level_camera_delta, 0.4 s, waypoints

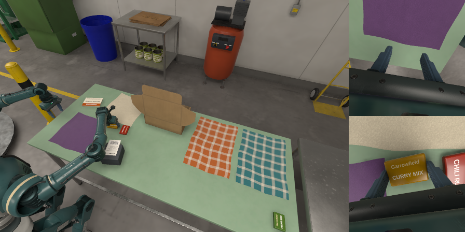R -443 1021 834, 4 96 26, 99 0 -16, 79. L -788 880 817, 0 100 0, -37 0 -93, 60. Base. Camera 1857, 2 74 68, 100 -2 0

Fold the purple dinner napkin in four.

R500499500500500501513 L500500500 B500500500
